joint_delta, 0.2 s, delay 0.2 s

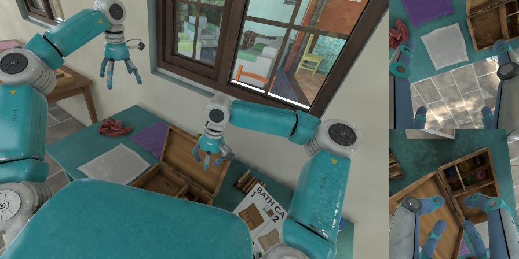R joints 108 48 -75 111 114 -88 -2, 361 -89 322, 0 1 -100, 3 100 1, 40, tips 0 -27 123, 27 0 123, 0 27 123, -26 0 123. L joints 121 56 -83 58 -65 115 -57, 499 282 506, 0 0 -100, 0 -100 0, 126, tips 0 73 123, 73 0 123, 0 -73 123, -73 0 123. Torso joints 463. Base. Camera -104 -91 811, 78 10 -61, 20 -97 10

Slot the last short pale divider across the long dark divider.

R496584493474514466543501i500500500m500500500r500500500 L501499500498500501499500 B500500500
